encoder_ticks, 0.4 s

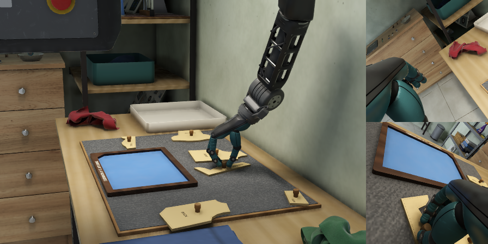R joints 50 100 -113 101 -18 31 52, 213 -495 34, -1 -1 -100, 49 87 -1, 11, tips 16 35 123, 22 61 124, 4 61 123, -12 70 122. L joints 26 -9 -37 119 -15 -115 29, 460 -4 332, 0 0 -100, -100 0 0, 96, tips 15 12 123, 21 -106 124, 4 -106 125, -13 -107 122. Torso joints 440. Base. Camera -971 -9 478, 93 -29 -25, -29 -96 1
2622,3182,767,3194,1842,2396,2639,11,16,35,123,22,61,124,4,61,123,-12,70,122,2343,1946,1626,3407,1875,739,2380,96,15,12,123,21,-106,124,4,-106,125,-13,-107,122,440,0,0,2048

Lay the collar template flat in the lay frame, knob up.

2622,3182,767,3194,1842,2396,2640,0,15,40,123,22,57,122,5,57,120,-12,70,122,2343,1946,1626,3407,1875,739,2380,96,15,12,123,21,-106,124,4,-106,125,-13,-107,122,440,0,0,2048
